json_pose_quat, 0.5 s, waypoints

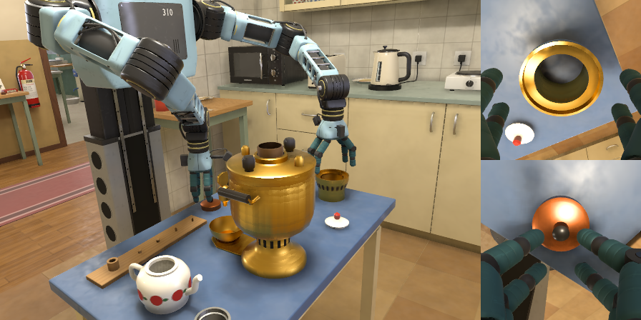R 187 43 42, 0 0 -100, 65 -76 0, 28, tips 19 -22 131, 19 22 131, -19 22 131, -19 -22 131. L 457 306 103, 0 1 -100, 50 87 0, 104, tips 19 60 131, 19 -60 131, -19 -60 131, -19 60 131. Base. Camera 910 -620 476, -62 72 -33, 77 64 -6
{"right": {"position": [0.187, 0.043, 0.042], "rotation": [0.002, 0.939, 0.344, 0.001], "gripper": 0.028, "thumb": [0.019, -0.022, 0.131], "index": [0.019, 0.022, 0.131], "middle": [-0.019, 0.022, 0.131], "ring": [-0.019, -0.022, 0.131]}, "left": {"position": [0.457, 0.306, 0.103], "rotation": [0.002, -0.257, -0.966, -0.002], "gripper": 0.104, "thumb": [0.019, 0.060, 0.131], "index": [0.019, -0.060, 0.131], "middle": [-0.019, -0.060, 0.131], "ring": [-0.019, 0.060, 0.131]}, "base": [0.000, 0.000, 0.000]}

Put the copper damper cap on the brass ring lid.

{"right": {"position": [0.187, 0.043, 0.032], "rotation": [0.001, 0.939, 0.344, 0.002], "gripper": 0.026, "thumb": [0.019, -0.019, 0.131], "index": [0.019, 0.019, 0.131], "middle": [-0.019, 0.019, 0.131], "ring": [-0.019, -0.019, 0.131]}, "left": {"gripper": 0.105, "thumb": [0.019, 0.061, 0.131], "ring": [-0.019, 0.061, 0.131]}}
